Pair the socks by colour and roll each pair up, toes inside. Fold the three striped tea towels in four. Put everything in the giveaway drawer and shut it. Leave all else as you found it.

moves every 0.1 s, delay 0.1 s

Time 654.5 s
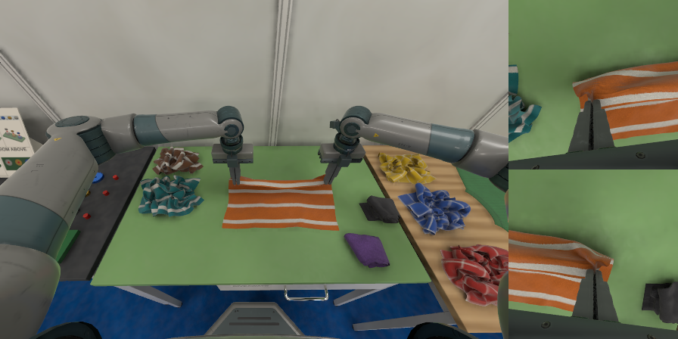C548 R572641365500600501600500501002e639566312 L485642363500600500600500502003e405568335 E500548

R499503484500499500500 L498503486
R499504482 L498504484
R498505481 L498505483
R498506480499500500500 L498507482
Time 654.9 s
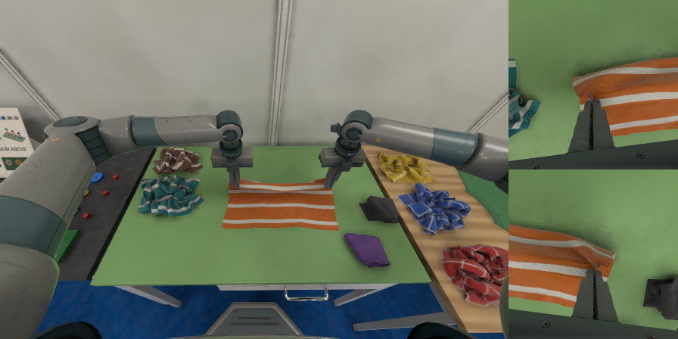C548 R572643360500600501600500502002e641567310 L485643359500600500600500502003e403569335 E500548

R498507480 L498508482
R498508479 L498509481
R498509478 L498509480
R498510477 L498510479
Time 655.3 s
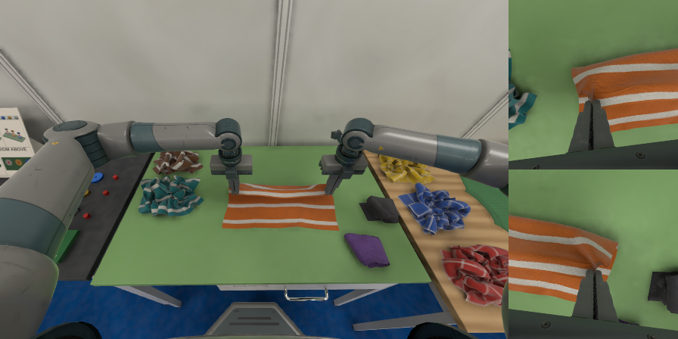C548 R572646354500600500600500502002e642568308 L485646353500600500600500502003e402571334 E500548

R498511477e506503493 L497511479
R498511477 L497511479
R498511478 L497512479
R498511478 L498511480
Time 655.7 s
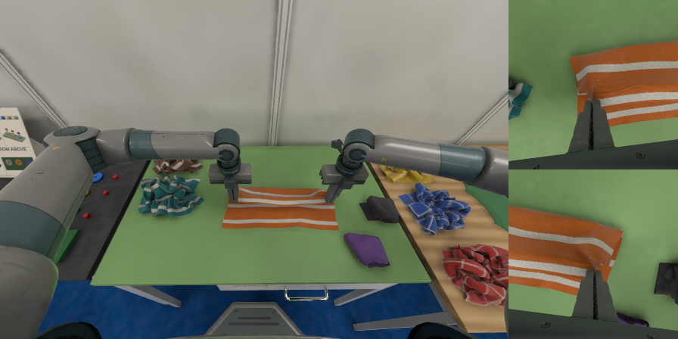C548 R571649347500600500600500502002e644569305 L484650347500600500600500502003e401574333 E500548

R498512478 L498512480
R498512479 L498512480
R498512479 L497512480
R498511480 L497511481
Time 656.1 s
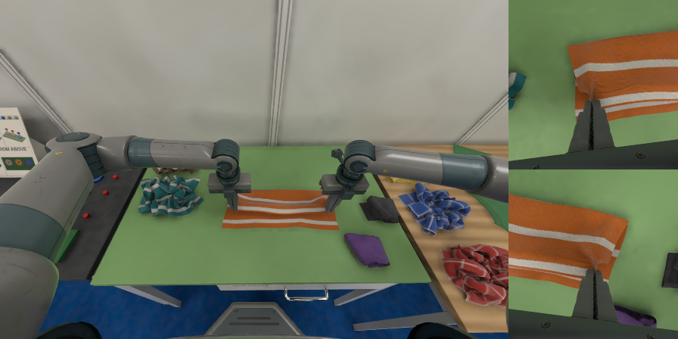C548 R571653341500600500600500502002e645571303 L484653342500600500600500502003e400576332 E500548

R497511480 L498511482e499508497
R497511482 L498512483e499507497
R498511484 L498511485
R498511485 L498511486
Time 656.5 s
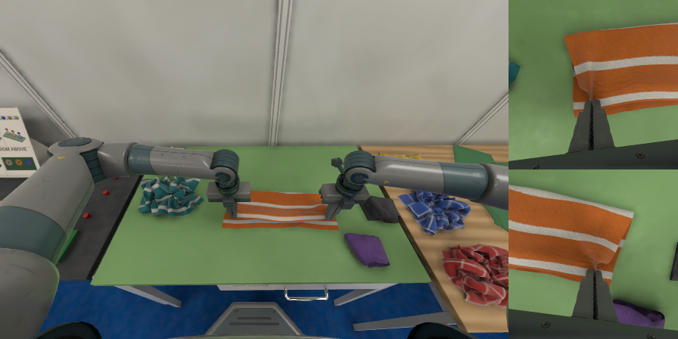C548 R570657335500600500600500502002e646573301 L483657336500600500600500502003e399579331 E500548

R499510488 L498510488
R499509489 L499509490
R499508491 L499509492
R500508492 L499508493
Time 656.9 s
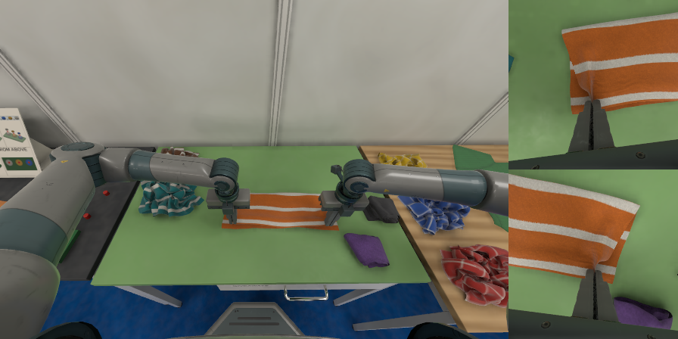C548 R570661331500600500600500502002e647576300 L483661333500600500600500502003e399583330 E500548

R500507494 L499508494
R500507495 L499507495
hold
hold
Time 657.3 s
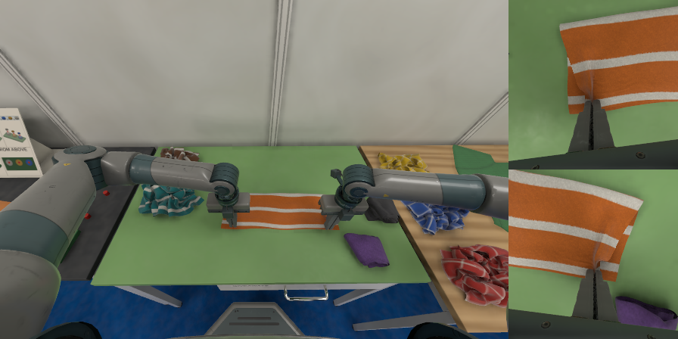C548 R570663330500600500600500502002e647577299 L483663331500600500600500502003e399584329 E500548

hold
L499500499
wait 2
R503500499500500500510 L496499499500500500510
R506500499500500500518 L492499499500500500518
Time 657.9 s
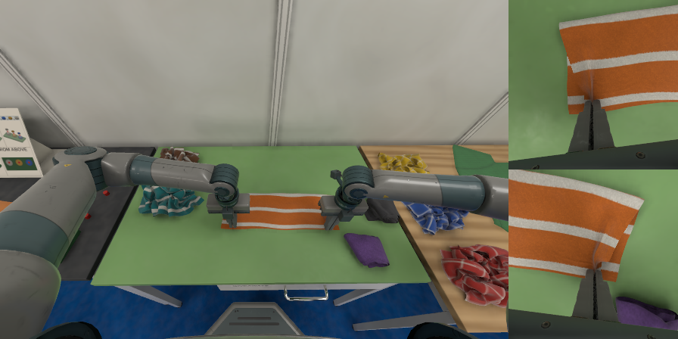C548 R570664330500600500600500502002e647577299 L483664331500600500600500502003e399585329 E500548

R508500499 L490499499
R509499499500500500511 L490499499500500500511
R508499499 L491499499
R508499499500500500510 L491499499500500500510
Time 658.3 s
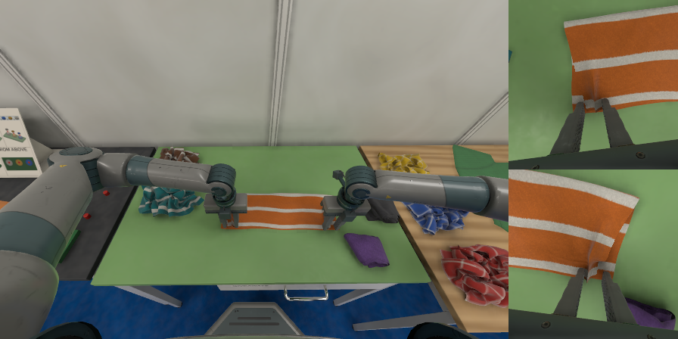C548 R573664330500600500600500502031e649576297 L480664331500600500600500502032e396584327 E500548

R506499499 L492499499
R505499499501500500511 L493499499500500500510
R504499499
L497499499
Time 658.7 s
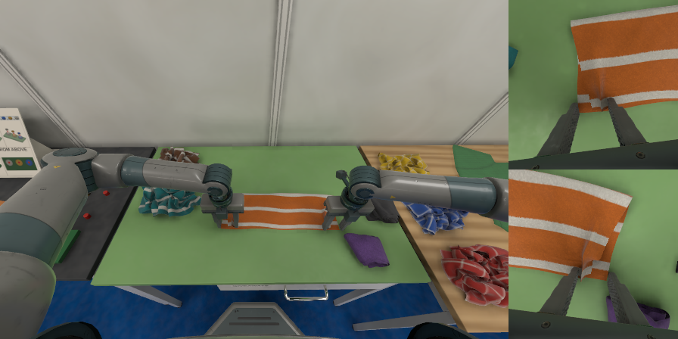C548 R575664330500600500600500502052e650576295 L478664331500600500600500502052e394584327 E500548

R501497499500500500500 L498498499
R500495500500500500504 L498496499500500500505
R499491500 L499492500
R499488500 L499489499
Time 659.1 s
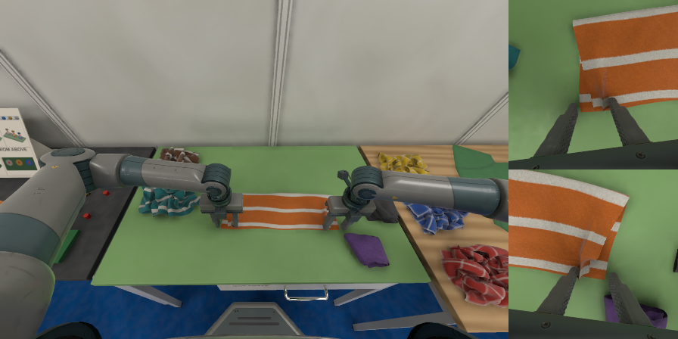C548 R576663330500600500600500502056e651575295 L477663331500600500600500502057e394583326 E500548

R498486500500503500500 L501487499
R496484500500505500500 L503485499
R493482502500507500500 L506483499
R489480503500508500500 L509481500
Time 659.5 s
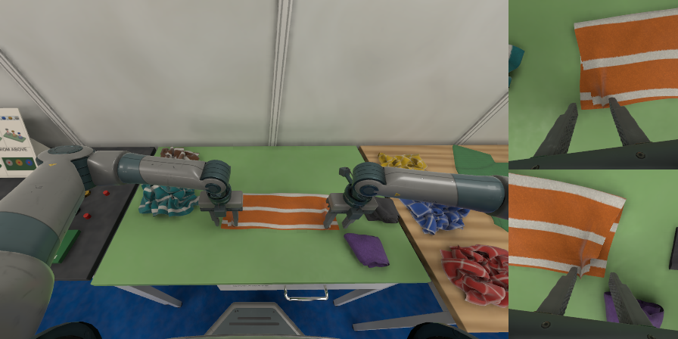C548 R576660330500600500600500499056e651574295 L478660331500600500600500502057e394582327 E500548

R486479505500508500500 L512479499e511488510
R485478505500508500500 L514478499e513487511
R489483504500506500500 L510483499
hold
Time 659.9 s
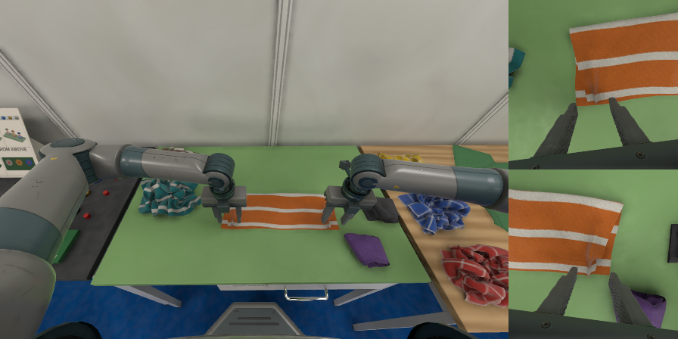C548 R571653332500600500599500490056e649572299 L482653331500600500600500502057e398577331 E500548

R497496500
L500498499
hold
hold
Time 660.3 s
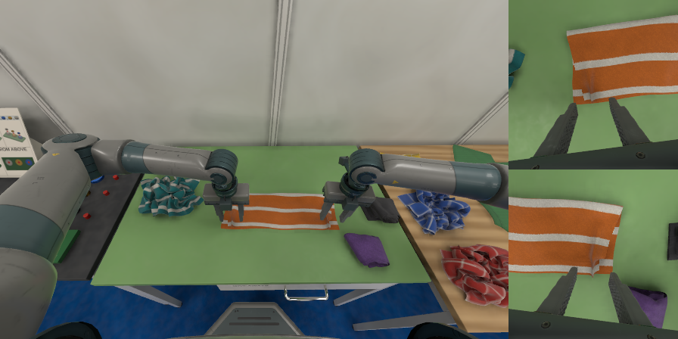C548 R570651332500600500599500488056e648572300 L483651331500600500600500502057e398577331 E500548

R498498504500508500500 L500499499
R497498508500515500500 L501499499
R496498512500522500500 L502499498
R495498514500524500500e492501510 L502500498
R495498514500525500500e491500511 L502500498
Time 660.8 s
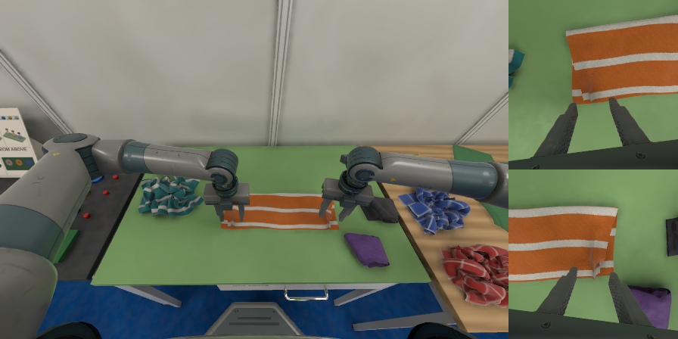C548 R570651335500600500596500472056e647573301 L483651331500600500600500502057e399577331 E500548

R495498514500525500500 L502500498
R494498513500525500500
R494497514500525500500 L502500498
R494498513500525500500 L503500498
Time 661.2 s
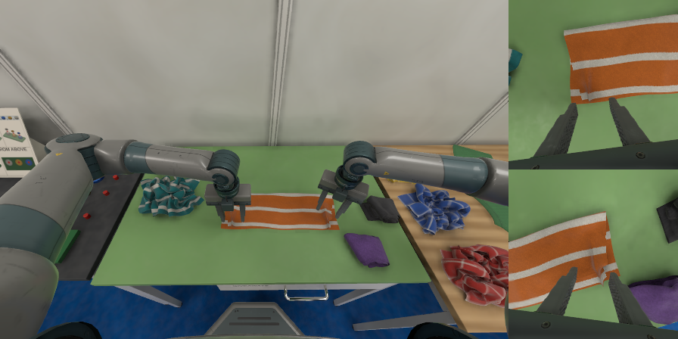C548 R568651340500600500585500447056e644573304 L484651331500600500600500502057e400577332 E500548

R493498513500525500500 L503500498
R493499512500525500500 L503499499
R493499512500525499500 L503499499
R493499512500525499500 L504499499
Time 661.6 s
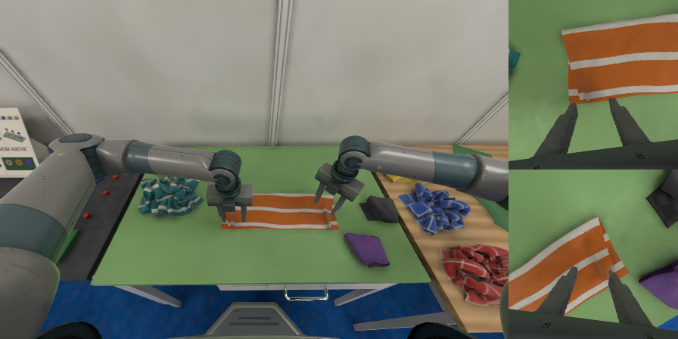C548 R566650344500600499567500425056e642575307 L485652331500600500600500502057e401577332 E500548

R493498512501525500500 L504500498501499499500
R493498512501525500500 L504500498
R493498511501525500500 L504500498
R492499511500525500500 L504500498500500500500
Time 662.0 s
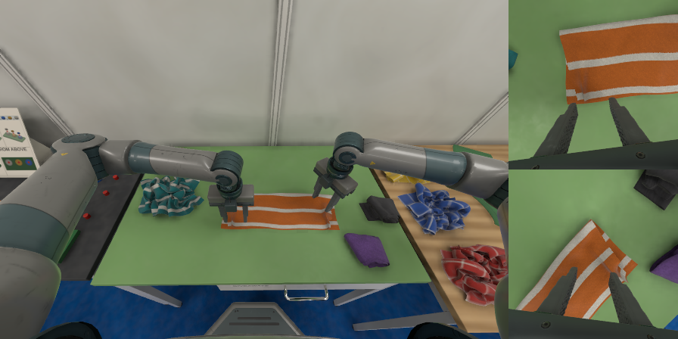C548 R564650348500600500544500410056e639576309 L486652330500600500600500502057e402578332 E500548

R492499511500525500500 L504500499
R492499511500525500500 L503500499
R492499510500524500500 L504500498
R491499510500524500500 L504500498
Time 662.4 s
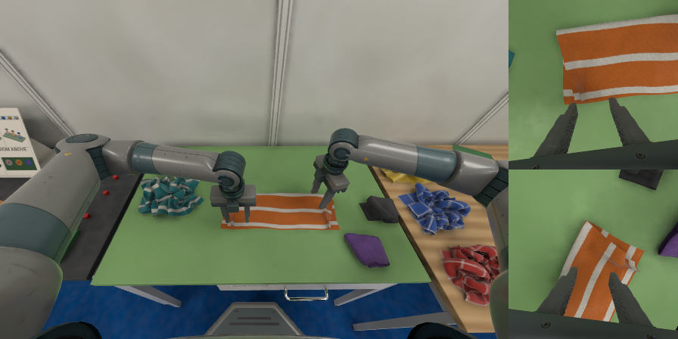C548 R562650352500600500517500401056e636578312 L488652330500600500600500502057e403578333 E500548

R491499511500523500500 L504500498
R490500512500523500500 L504500498
R490500512501523500500e487502511 L504500498
R490500511501524499500 L505500498
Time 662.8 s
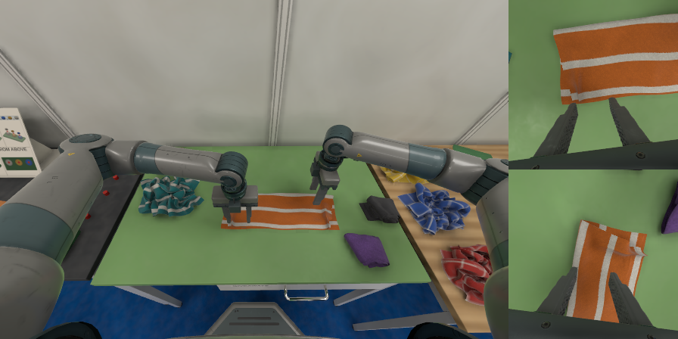C548 R559650356500600499491499400056e633579314 L489652330500600500600500502057e405579333 E500548

R489500511501524500500 L505500499
R489500511500523500500 L505500499
R489500511500523500500 L505500499
R488500510500523500500 L506500498
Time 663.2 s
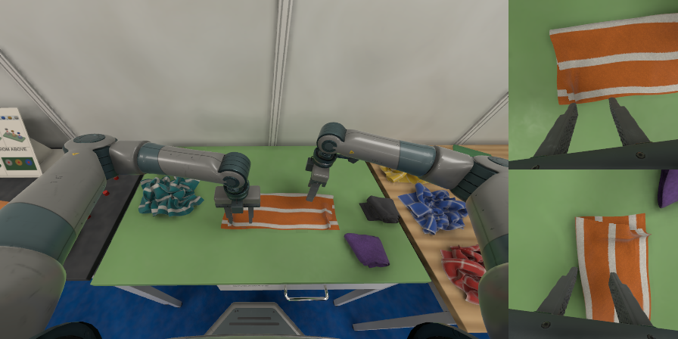C548 R556651359500600500466500406056e629580317 L491652330500600500600500502057e407579334 E500548

R488501510500524500500 L506500498
R488501509500524500500 L507500498
R487501509501523500500 L507501499
R487501508501523500500 L507501499
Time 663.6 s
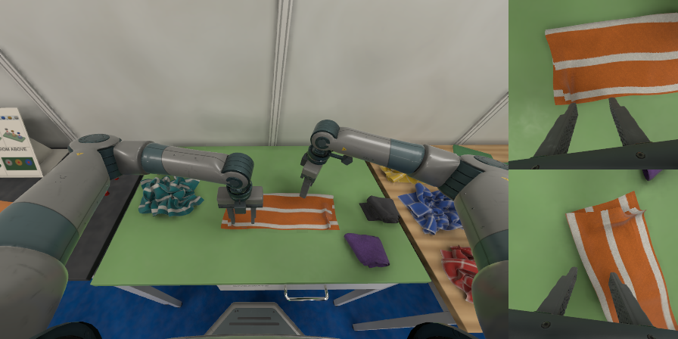C548 R552651363500600499442499418056e625582320 L493653329500600500600500502057e409580334 E500548

R487501507501523500500 L507501499
R487501506500524500500 L508501499
R487501504500524500500 L509501499
R486501503500523500500 L510501499
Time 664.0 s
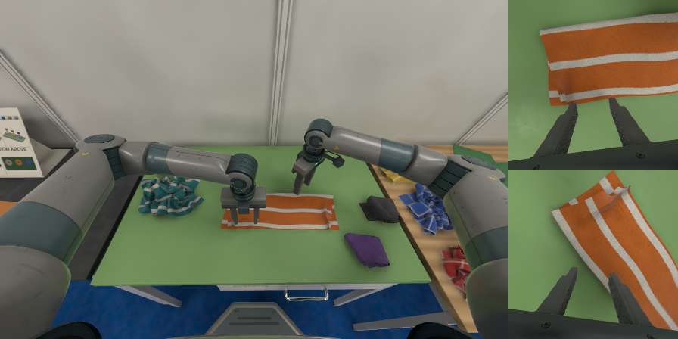C548 R548652365500600500423500436056e621584322 L496653330500600500600500502057e412581335 E500548

R486502501500523500500 L511501499
R485503500500521500500 L514501499
R483503499500519500500 L518502499
R482504499500517500500 L524503499e524503505
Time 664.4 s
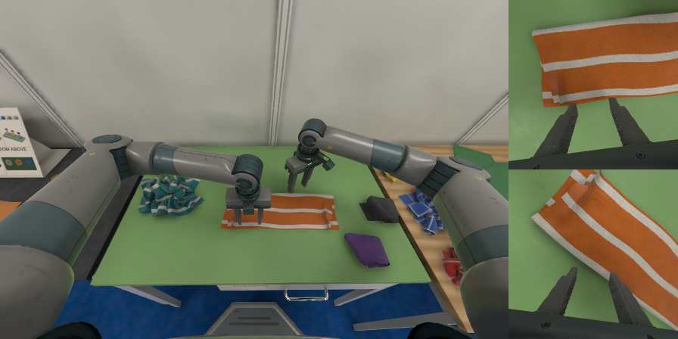C548 R544653366499600499410499457056e617587323 L500654330500600500600500502057e416582336 E500548

R481505498500516499500 L529505499e529502506
R479507498500515499500 L534506499e534506505
R479508497501515500500 L536507499e536507504
R479509497501516500500 L536507499e535508503
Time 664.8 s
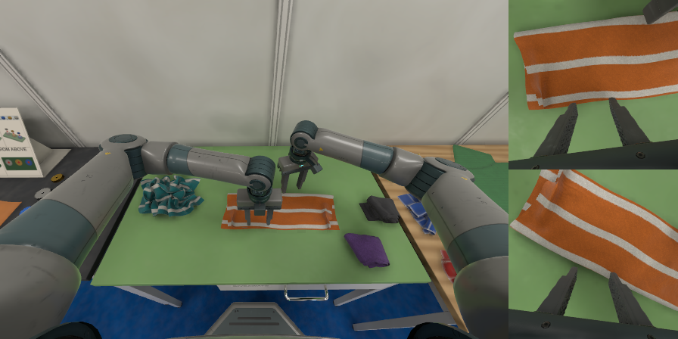C548 R538655366500600499404500474056e611590325 L509656330500600500600500502057e427583338 E500548

R481509497501516500500 L534507499e533507502
R484509497500516500500 L530507499e529505501
R487508498500515500500 L525507499e523505500
R490508498 L518507499e517506499
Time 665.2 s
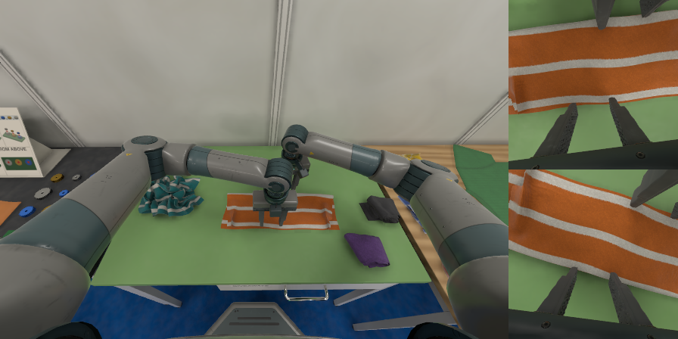C548 R533657365500600500401500489056e608592326 L519658330500600500600500502057e435584338 E500548

R492508498500506500500 L513507500
R493507498 L510506500
R495507498 L508506500
R496506498 L507506500
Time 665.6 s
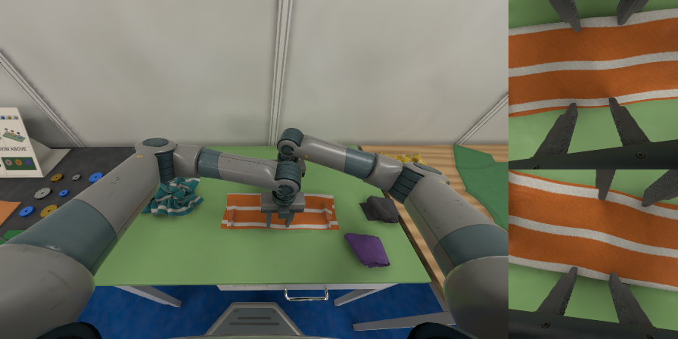C548 R530661365500600500400500498056e605595326 L524660330500600500600500502057e441586338 E500548

R496506497 L505507500
R497506498 L503507500
R497506498 L502507500
R498504498
